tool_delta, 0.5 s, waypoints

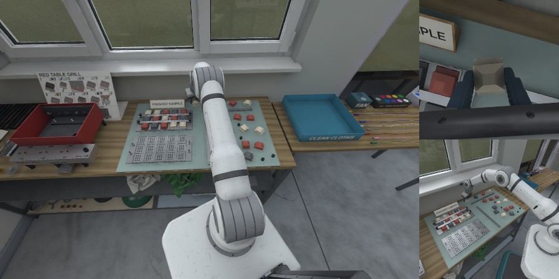R -98 709 875, -13 94 31, 92 0 39, 39. Base. Head -27 52. Camera 793, 0 79 62, 100 0 0

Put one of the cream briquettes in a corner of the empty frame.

R441318466493499518492 B500500500
